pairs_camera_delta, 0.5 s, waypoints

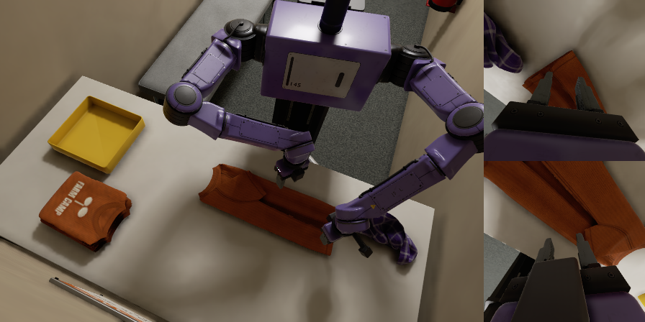R 150 65 1098, -4 53 85, -88 38 -28, 45. L 280 235 1024, -1 44 90, -91 37 -19, 45. Base. Camera 1093, 2 -49 -87

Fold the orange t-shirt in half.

R: position x=+124 y=+58 z=-12 rotation rx=-4.6 ry=+17.9 rz=+29.3 | L: position x=-7 y=+15 z=+16 rotation rx=+1.2 ry=+15.3 rz=+29.9 | base forward=+0 left=+0 turn_left=+0.0
